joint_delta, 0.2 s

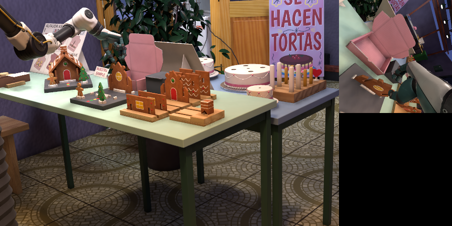R joints 32 14 70 -20 -72 19, 569 -446 170, -13 -33 -94, 88 -47 4, 32, tips 15 23 125, 24 70 126, 7 70 125, -10 40 66, -21 39 59. Torso joints 454. Base. Camera -1383 -1304 536, 91 30 -29, 29 -95 -7

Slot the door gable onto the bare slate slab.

R479562528566494483501t500500500i500500500m500500500r500500500l500500500 B500500500
